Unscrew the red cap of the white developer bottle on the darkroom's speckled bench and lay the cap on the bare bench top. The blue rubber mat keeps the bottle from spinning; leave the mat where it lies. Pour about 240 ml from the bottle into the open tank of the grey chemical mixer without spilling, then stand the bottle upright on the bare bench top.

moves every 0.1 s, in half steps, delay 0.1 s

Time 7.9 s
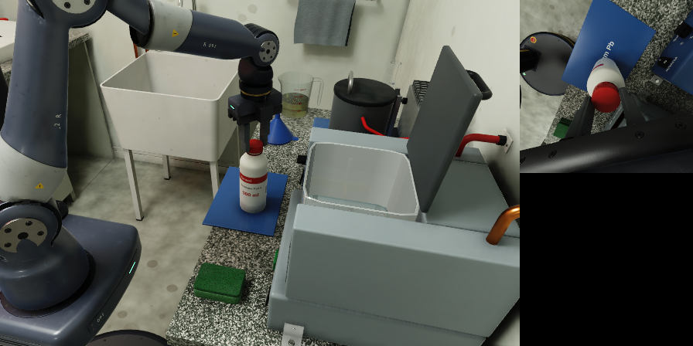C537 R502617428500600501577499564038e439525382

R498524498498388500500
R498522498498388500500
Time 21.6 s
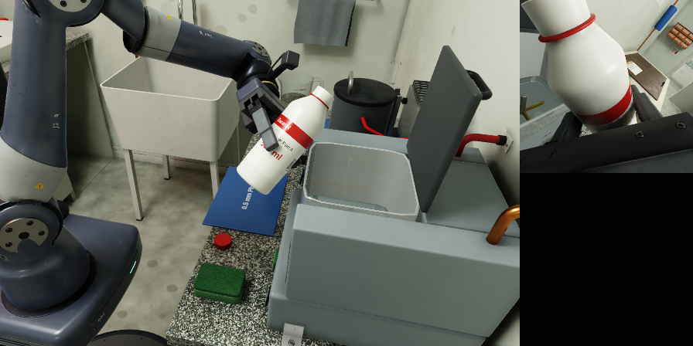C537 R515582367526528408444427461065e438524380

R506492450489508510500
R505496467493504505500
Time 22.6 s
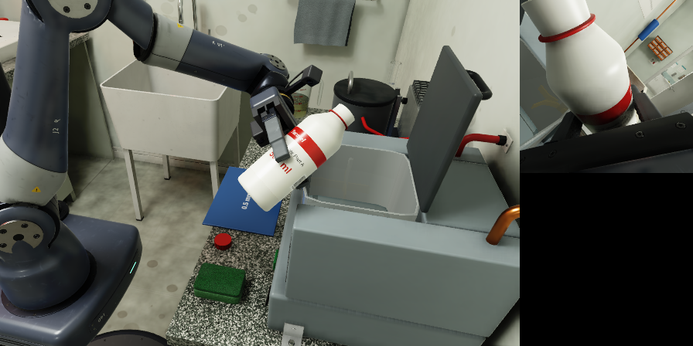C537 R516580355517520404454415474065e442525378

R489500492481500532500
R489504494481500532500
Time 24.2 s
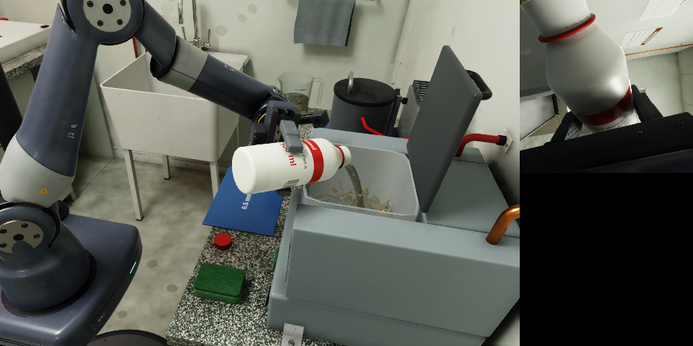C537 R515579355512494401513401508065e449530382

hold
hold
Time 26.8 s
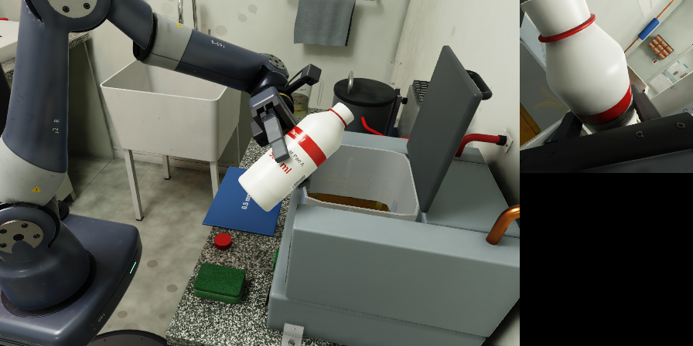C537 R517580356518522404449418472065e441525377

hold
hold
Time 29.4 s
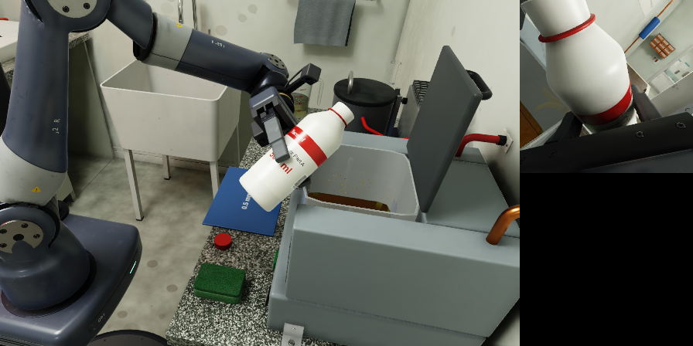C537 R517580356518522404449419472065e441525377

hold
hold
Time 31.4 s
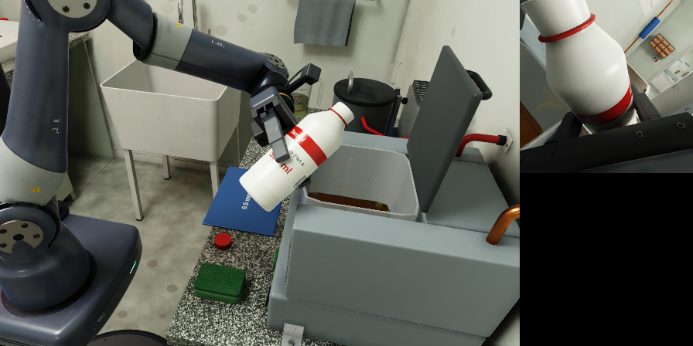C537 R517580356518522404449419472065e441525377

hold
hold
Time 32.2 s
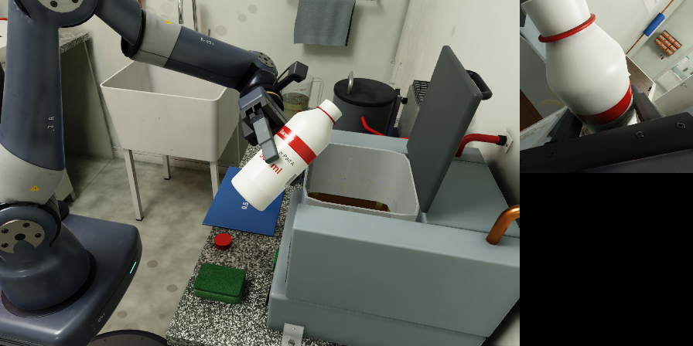C537 R512582358523525406446423466065e436523377

R428532542523486478500
R442546540522486476500
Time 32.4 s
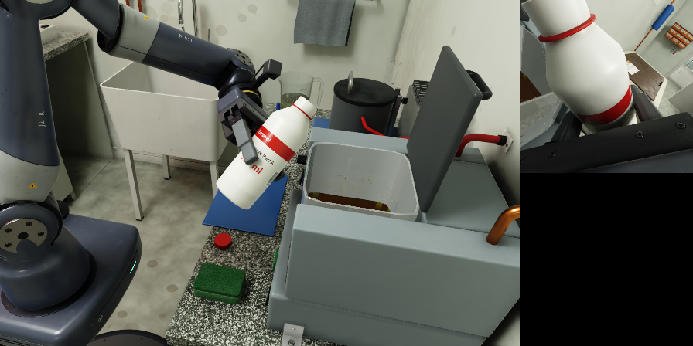C537 R505585363530530409442431458065e429520375

R466560538522484476500
R489576534524484476500
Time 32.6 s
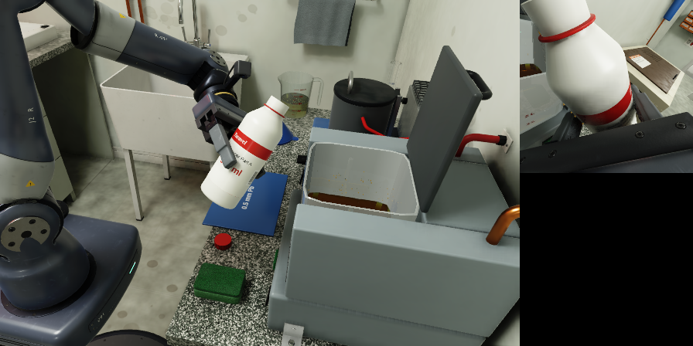C537 R498590367538534414438440449065e424519374

R507586531524484476500
R517594530522484476500
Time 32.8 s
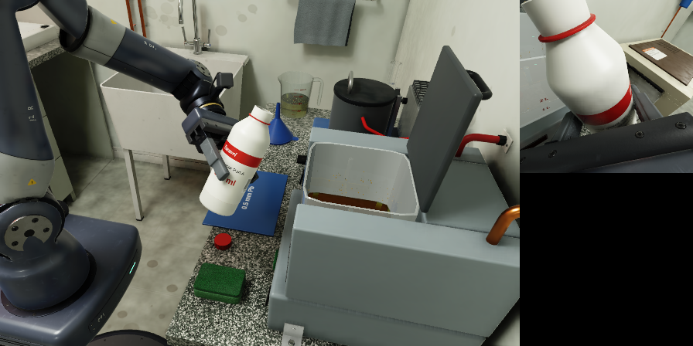C537 R497598371547538420437451440065e424519375

R521598531522484476500
R521598531524484476500
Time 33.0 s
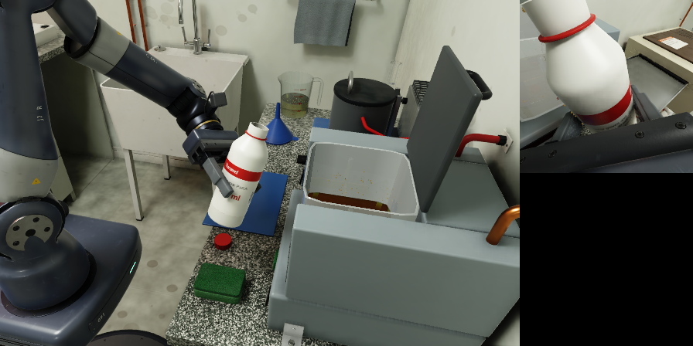C537 R499608375555539427437463432065e427521379

R519594529523484478500
R519590527521486478500
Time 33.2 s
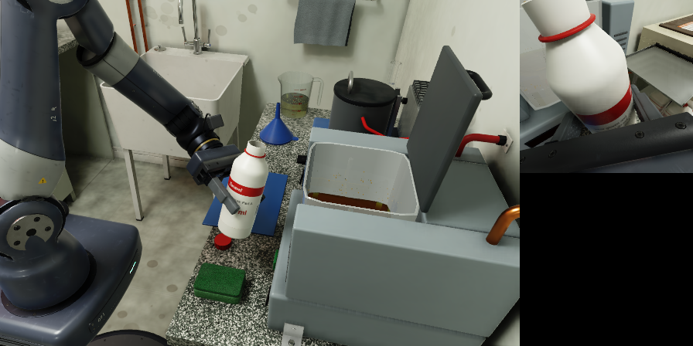C537 R501619378564540434438475425065e433524385

R518586525521486478500
R513574520517490483500
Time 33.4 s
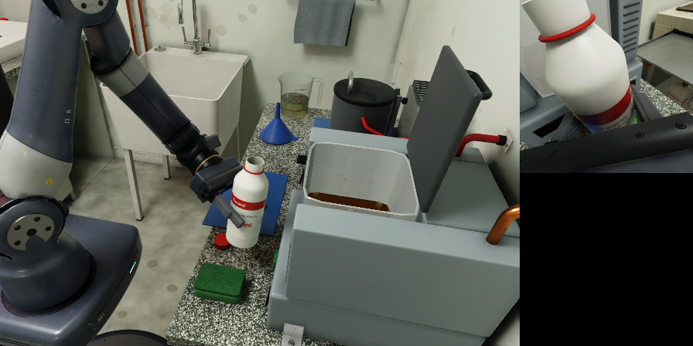C537 R503630382570539441441486421065e439529392

R508560513512492488500
R503542508
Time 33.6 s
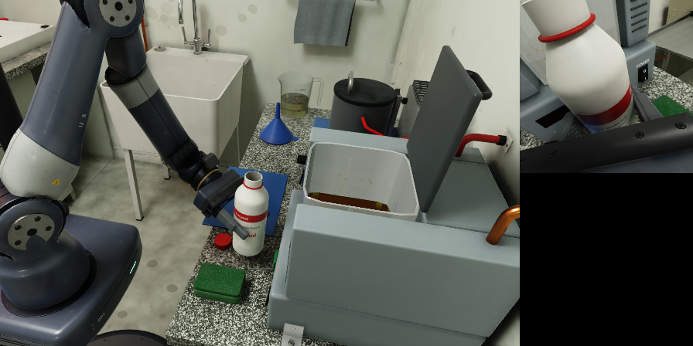C537 R505638384575538447444496417065e445535399

R500528502502498498500
R500514498
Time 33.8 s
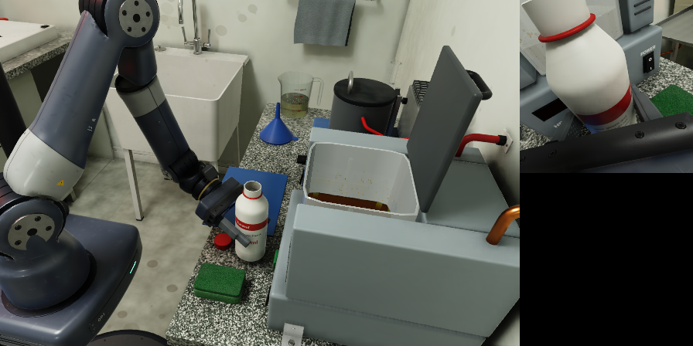C537 R506644385577538449445499416065e448539403

R500506498
R498502498
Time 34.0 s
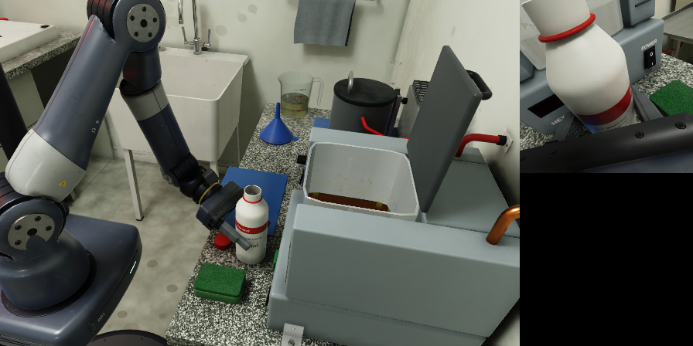C537 R506646385578538450446500416065e449541404

hold
hold
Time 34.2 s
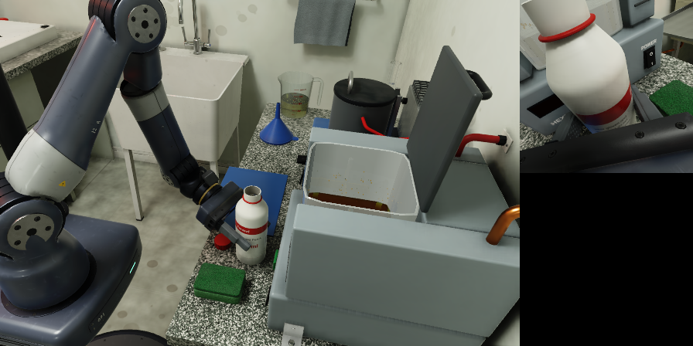C537 R506646385578537449446500416065e450541404

hold
hold
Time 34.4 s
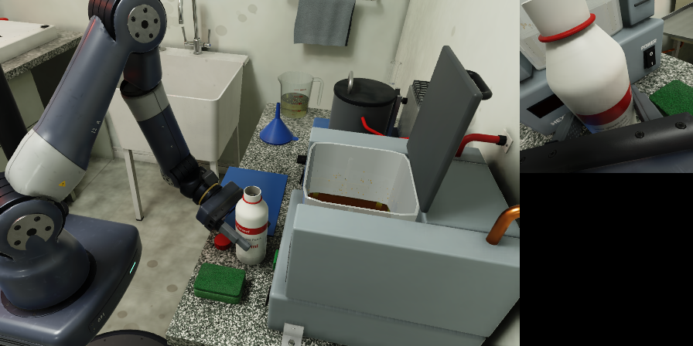C537 R506646385578537450446500416065e450541404

hold
hold
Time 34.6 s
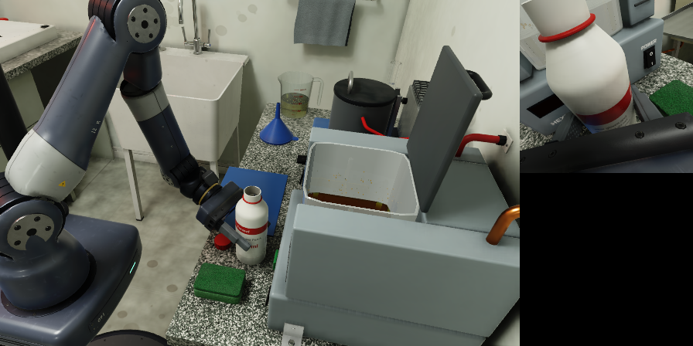C537 R506646385578537450446500416065e450541404

hold
hold
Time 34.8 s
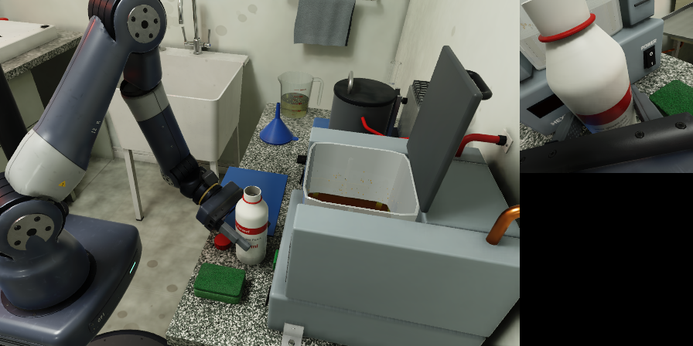C537 R506646385578537450446500416065e450541404

R498502498500500500526
hold
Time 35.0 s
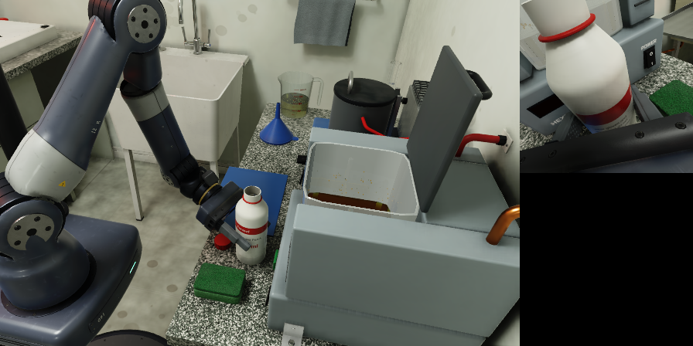C537 R506646385578537450446500416065e450541404

R500502498
R500500498
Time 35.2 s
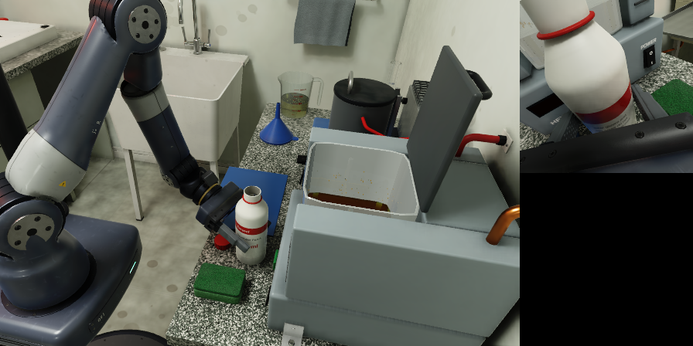C537 R506646385578537450446500416077e450541404

hold
hold
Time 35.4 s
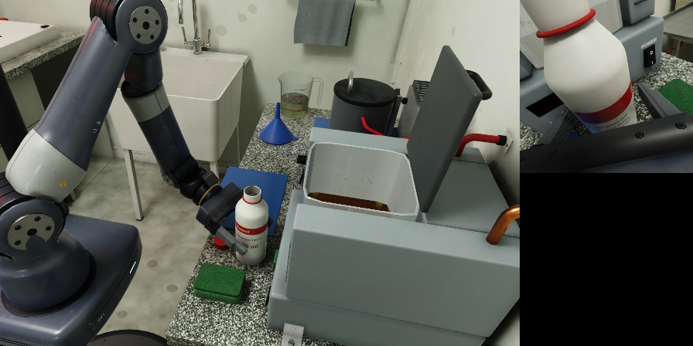C537 R506647385578537450446500416091e450541405

R500498498500500500507
R494496501
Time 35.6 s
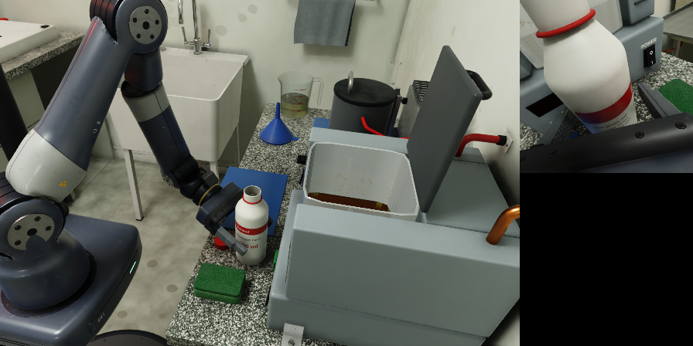C537 R506647385578537449446500416091e450541405

R485492507500500500517
R470484517
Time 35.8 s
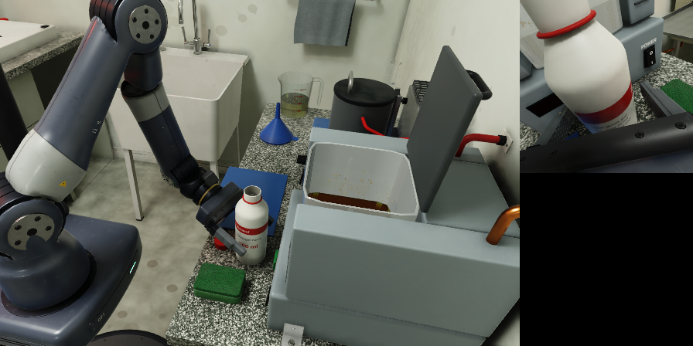C537 R506646386578537449446500416098e449541405

R458474525
R448458531
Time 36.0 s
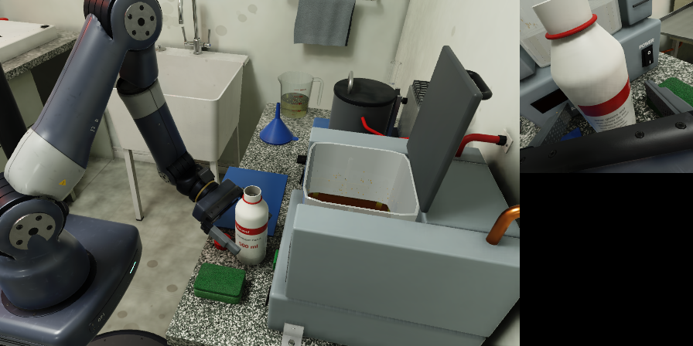C537 R503645387578537450446500416110e447540405

R445442533
R447430533
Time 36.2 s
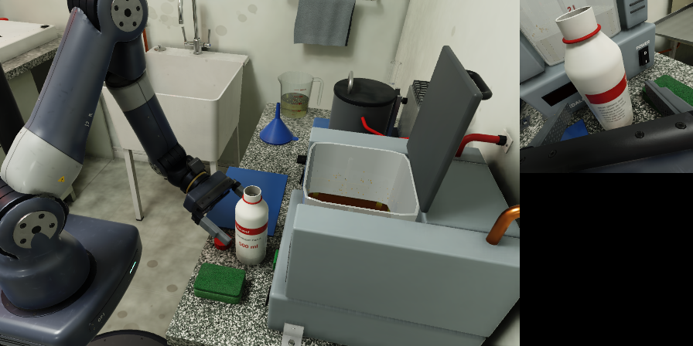C537 R497641391578537450446500416110e440536405

R454426528
R463436522
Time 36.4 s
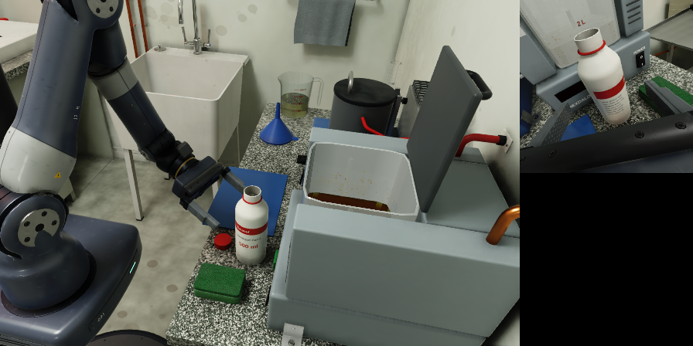C537 R491633395578537450446500416110e432531402

R476456514
R487476506
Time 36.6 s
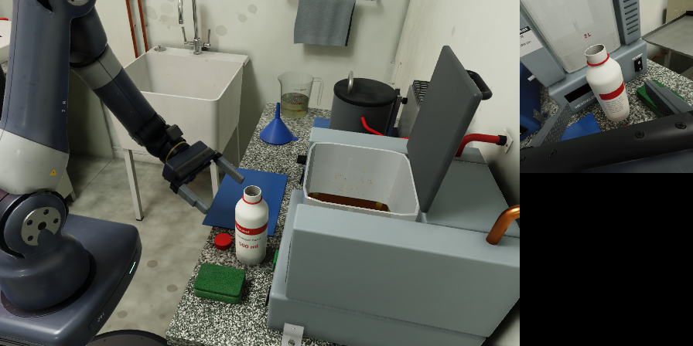C537 R487626397578537450446500416110e426527397

R496490501
hold
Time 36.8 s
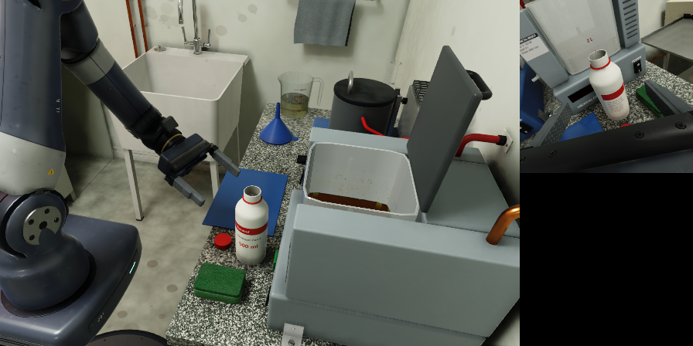C537 R485623398578537449446500416110e424525395

hold
hold
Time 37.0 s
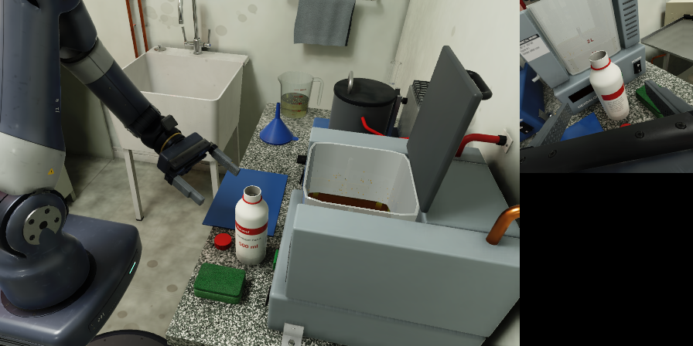C537 R485623399578537449446500416110e423525395

hold
hold
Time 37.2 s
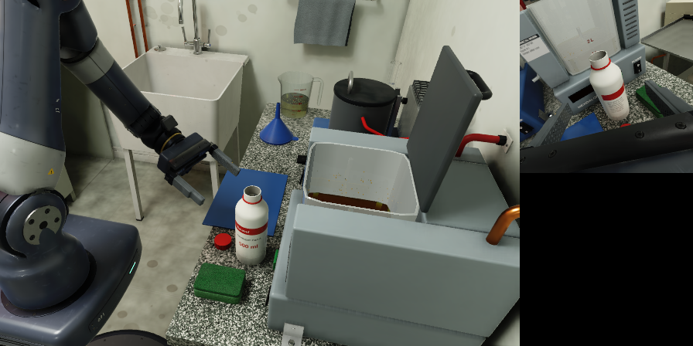C537 R485623399578537449446500416110e424525395

hold
hold
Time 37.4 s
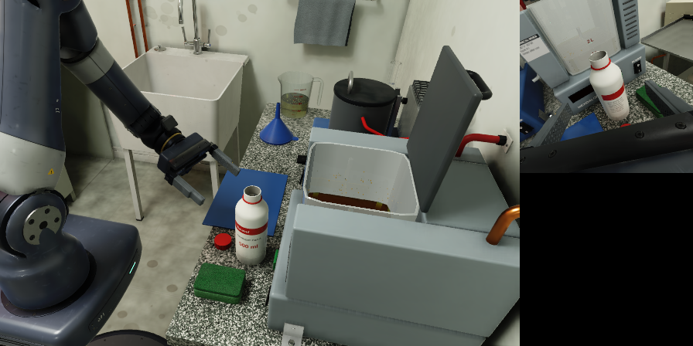C537 R485623399578537449446500416110e424525395

hold
hold
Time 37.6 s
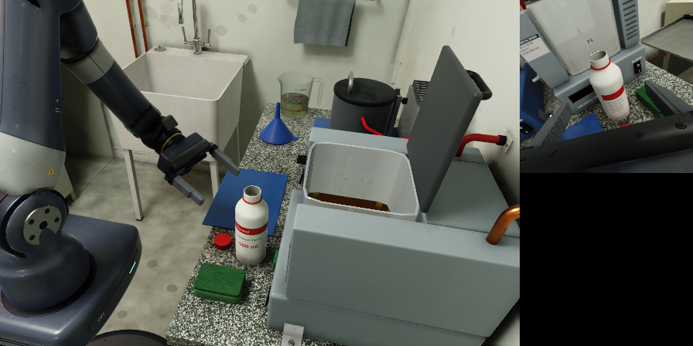C537 R485623399578537449446500416110e424525395

hold
hold
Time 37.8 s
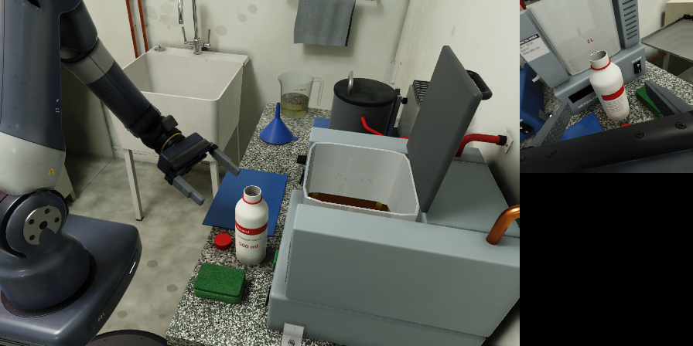C537 R485623399578537449446500416110e424525395

hold
hold
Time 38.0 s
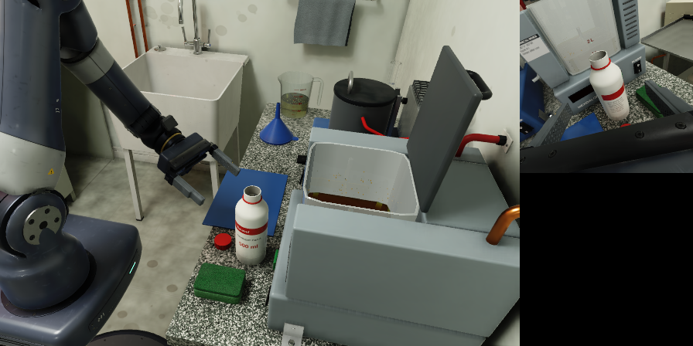C537 R485623399578537449446500416110e424525395

hold
hold
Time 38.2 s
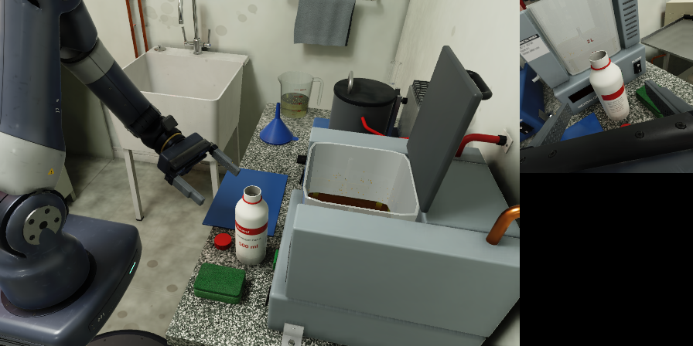C537 R485623399578537449446500416110e424525395

hold
hold
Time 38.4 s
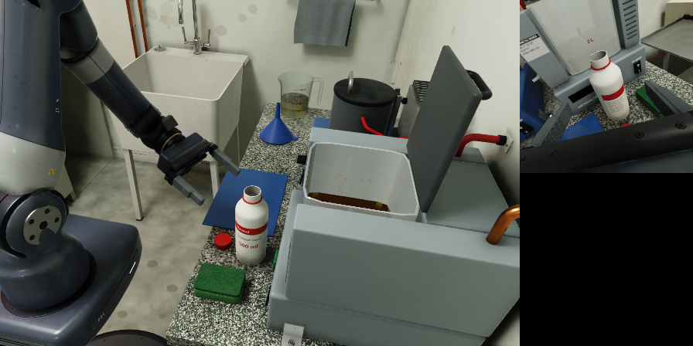C537 R485623399578537449446500416110e424525395

hold
hold
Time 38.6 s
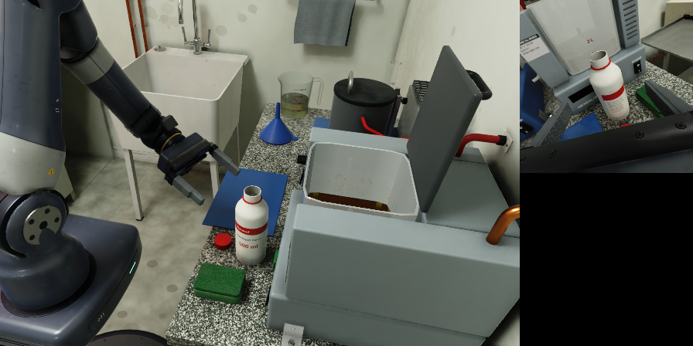C537 R485623399578537449446500416110e424525395

hold
hold
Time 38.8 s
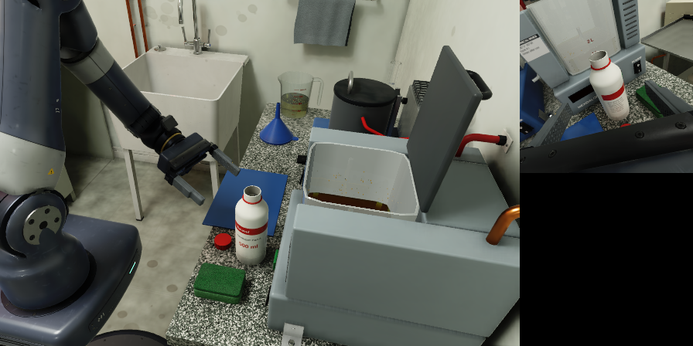C537 R485623399578537449446500416110e424525395

hold
hold
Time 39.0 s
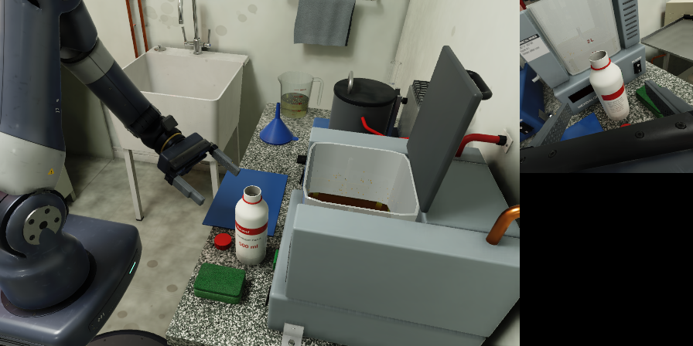C537 R485623399578537449446500416110e424525395

hold
hold
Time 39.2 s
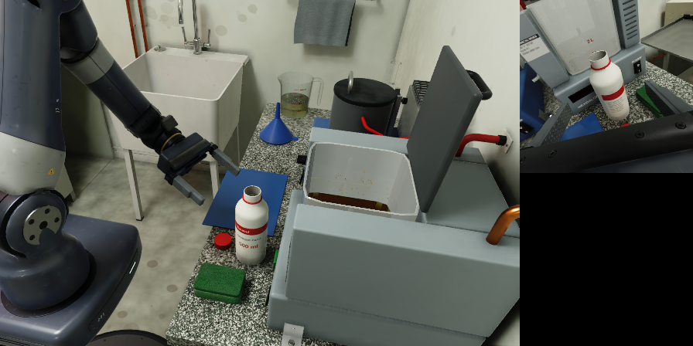C537 R485623399578537449446500416110e424525395

hold
hold
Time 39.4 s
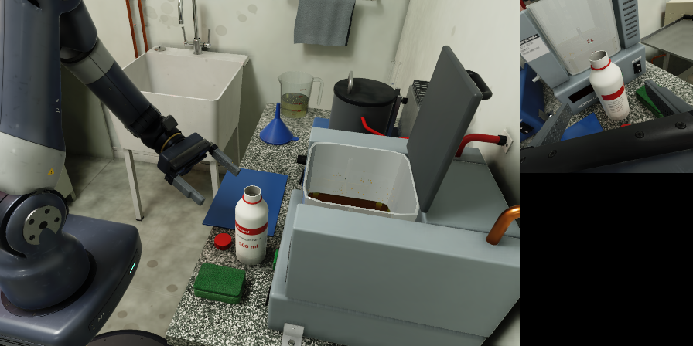C537 R485623399578537449446500416110e424525395

hold
hold
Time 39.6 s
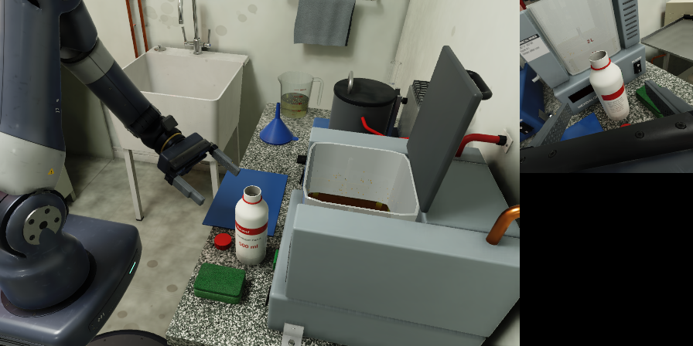C537 R485623399578537449446500416110e424525395

hold
hold
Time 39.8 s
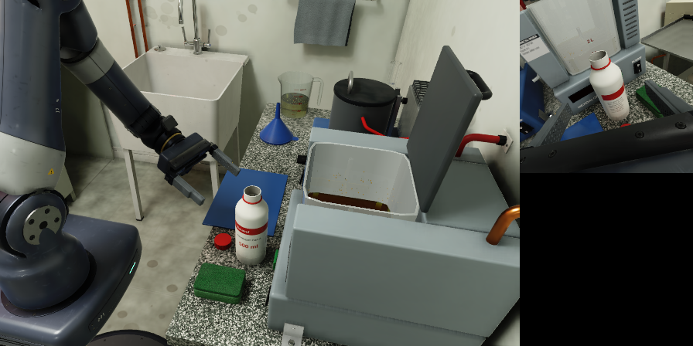C537 R485623399578537449446500416110e424525395

hold
hold
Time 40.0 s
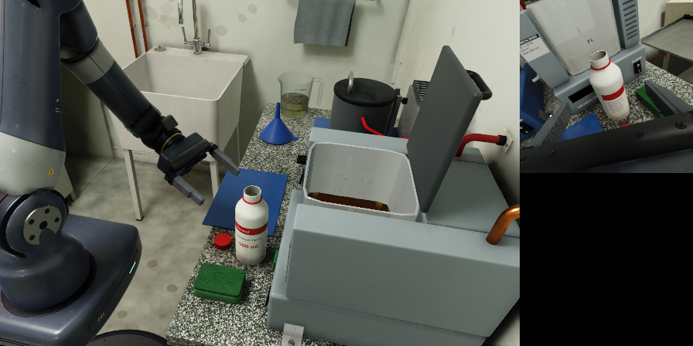C537 R485623399578537449446500416110e424525395

hold
hold
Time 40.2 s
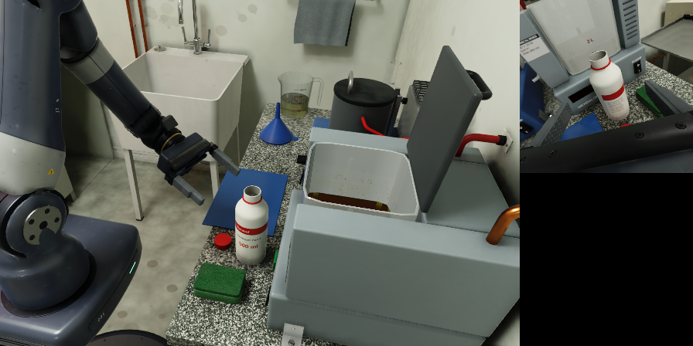C537 R485623399578537449446500416110e424525395

hold
hold
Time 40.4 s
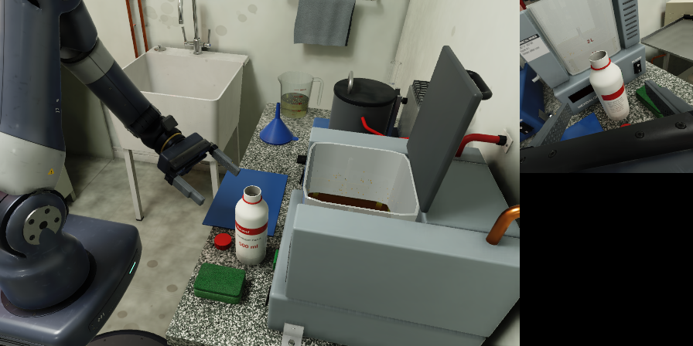C537 R485623399578537449446500416110e424525395

hold
hold
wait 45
done
